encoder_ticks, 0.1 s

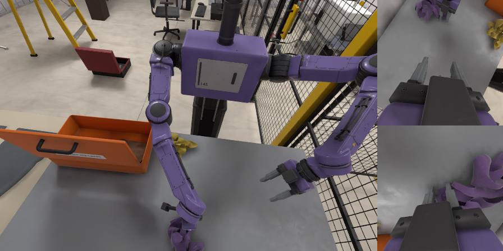R joints 73 -1 88 33 -72 -90 -35, 625 -48 868, 0 0 -100, 99 12 0, 29. L joints 137 56 30 108 -29 -47 -40, 524 214 1066, 21 -53 -82, -93 -37 0, 58. Torso joints 836. Base. Camera 764 -62 1657, -62 -5 -78, -14 99 4
2879,2033,3054,2420,1230,1026,1649,29,3606,2682,2390,3274,1719,1515,1595,58,836,0,0,2048

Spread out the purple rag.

2877,2029,3053,2412,1229,1030,1643,29,3605,2682,2390,3273,1719,1515,1595,58,836,0,0,2048
